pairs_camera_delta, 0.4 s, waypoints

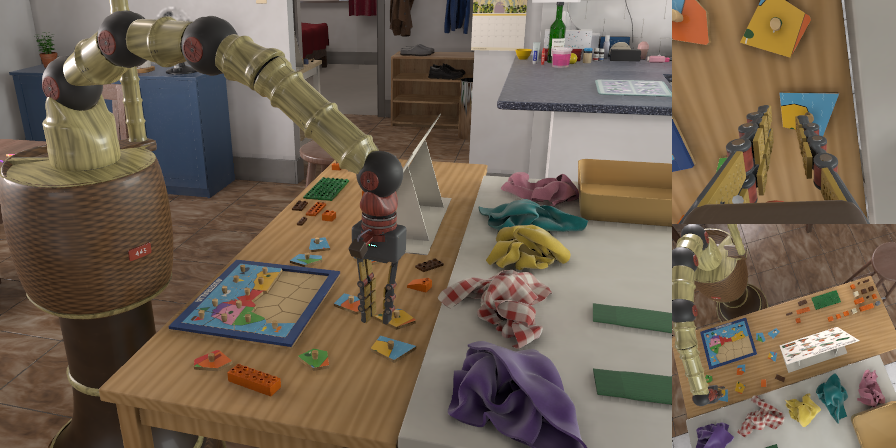R 81 167 1288, 1 92 39, 88 18 -44, 25. Base. Camera 725, -3 -92 -38

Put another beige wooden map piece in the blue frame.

position x=+24 y=+20 z=-18 rotation rx=-0.9 ry=+2.1 rz=+0.3 | base forward=+0 left=-1 turn_left=+0.0
